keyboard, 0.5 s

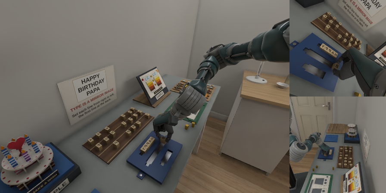R 83 443 426, 11 99 -8, -82 14 56, 9, tips 15 30 124, 15 62 125, 7 45 62, -10 43 56, -22 42 51. Base. Camera 1284, 0 49 87, 100 -1 0

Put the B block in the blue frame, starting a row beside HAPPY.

> a3 f5 w4 j1 x9
